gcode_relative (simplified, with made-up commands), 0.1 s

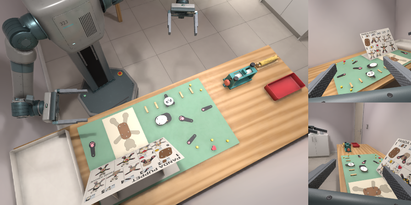R 455 -196 244, 50 85 -15, 85 -52 -9, 128. L 420 428 281, 76 -63 -15, -64 -77 1, 128. Base. Camera 889 -140 1005, -30 25 -92, 61 79 1

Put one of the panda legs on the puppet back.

M100 (base) -1.0 23.5 -3.0
